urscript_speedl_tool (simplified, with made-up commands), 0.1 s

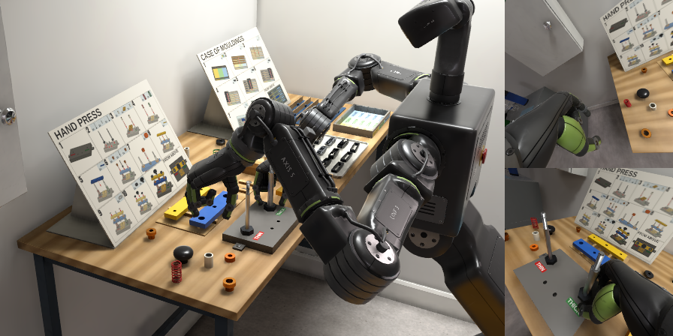R 64 787 1449, -1 91 -40, -100 1 5, 24, tips 15 20 124, 15 74 125, 6 44 74, -10 41 64, -22 39 59. L -64 597 1055, 0 100 1, 99 0 -10, 26, tips 15 -18 124, 15 -75 125, 6 -43 74, -10 -40 66, -22 -39 60. Base. Camera 828, 1 43 90, 100 -2 0

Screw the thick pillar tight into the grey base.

right: speedl(in_tool([0.002, 0.007, -0.004, 0.41, -0.01, -0.90]), a=5)
right: rq_move(192)
right: set_thumb([0.000, 0.000, 0.000])
right: set_index([0.000, 0.000, 0.000])
right: set_middle([0.000, 0.000, 0.000])
right: set_ring([0.000, 0.000, 0.012])
right: set_little([0.000, 0.000, 0.000])
left: speedl(in_tool([0.001, -0.003, 0.001, 0.00, 0.00, 0.00]), a=5)
left: rq_move(186)
left: set_thumb([0.000, 0.000, 0.000])
left: set_index([0.000, 0.000, 0.000])
left: set_middle([0.000, 0.000, 0.000])
left: set_ring([0.000, 0.000, 0.000])
left: set_little([0.000, 0.000, 0.000])
set_base([0.000, 0.000, 0.00])
